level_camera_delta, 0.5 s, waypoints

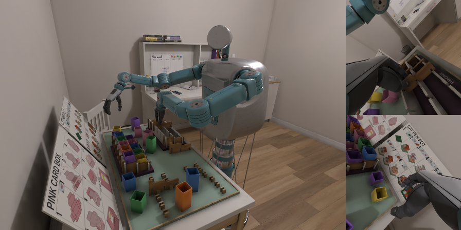R -360 403 1080, 0 100 0, -63 0 -77, 63, tips 15 8 124, 24 85 125, 7 85 125. L -76 461 1047, -4 100 3, 41 5 -91, 1, tips 16 -39 124, 24 -56 125, 7 -55 125. Base. Camera 564, 1 37 93, 100 -2 0

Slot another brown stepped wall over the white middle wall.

R500500500500500500499t500500500i500500500m500500500 L500531500500500500499t501486495i499507497m499507497 B500500500
